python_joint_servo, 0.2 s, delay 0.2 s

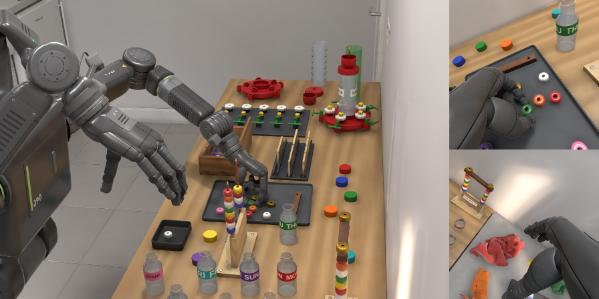R joints 135 59 -79 98 -87 102 -140, 436 -302 432, 0 0 -100, 100 0 0, 96, tips 15 -12 123, 21 106 124, 4 106 125, -13 107 122, -28 104 102. L joints 103 76 -120 106 78 -27 42, 487 332 20, -1 -34 -94, -100 1 0, 8, tips 15 -30 124, 16 -62 126, 6 -44 73, -10 -40 65, -22 -39 59. Torso joints 234. Base. Camera 745 -1081 914, -20 87 -46, 98 20 -5
right.servo_j([2.351, 1.022, -1.381, 1.718, -1.519, 1.788, -2.440])
right.gripper.move(0.096)
right.move_thumb(0.015, -0.012, 0.123)
right.move_index(0.021, 0.106, 0.124)
right.move_middle(0.004, 0.106, 0.125)
right.move_ring(-0.013, 0.107, 0.122)
right.move_little(-0.028, 0.104, 0.102)
left.servo_j([1.805, 1.335, -2.095, 1.855, 1.357, -0.475, 0.730])
left.gripper.move(0.008)
left.move_thumb(0.015, -0.030, 0.124)
left.move_index(0.016, -0.062, 0.126)
left.move_middle(0.006, -0.044, 0.073)
left.move_ring(-0.010, -0.040, 0.065)
left.move_little(-0.022, -0.039, 0.059)
torso.move(0.234)
base.move(0.000, 0.000, 0.000)

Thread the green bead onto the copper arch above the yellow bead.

left.servo_j([1.851, 1.359, -2.058, 1.883, 1.402, -0.552, 0.703])
left.gripper.move(0.000)
left.move_thumb(0.016, -0.042, 0.121)
left.move_index(0.017, -0.052, 0.122)
left.move_middle(0.006, -0.044, 0.069)
left.move_ring(-0.010, -0.040, 0.061)
left.move_little(-0.020, -0.040, 0.055)
